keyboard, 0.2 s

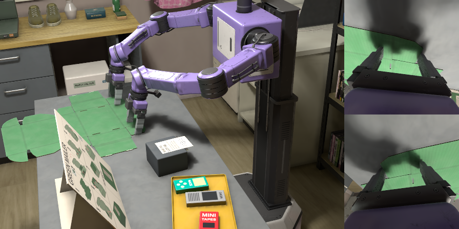R -304 906 1885, -18 98 -13, 38 -5 -92, 94. L -196 906 1626, -22 98 -4, 38 5 -92, 94. Base. Camera 923, -2 47 88, 100 5 0

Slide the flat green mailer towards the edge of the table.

R> d38 w3 e2 L> d29 s1 e2
